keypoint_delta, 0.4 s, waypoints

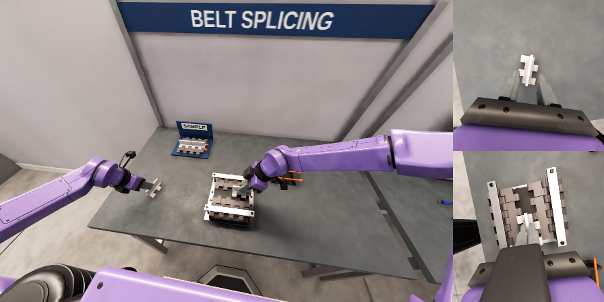R 63 533 298, -46 89 6, 14 0 99, 5. L -344 566 332, 15 92 35, 92 0 -39, 36. Base. Camera 1495, 0 73 68, 100 0 0

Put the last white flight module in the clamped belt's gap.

R497511498500499505498499495 L503518507 B500500500
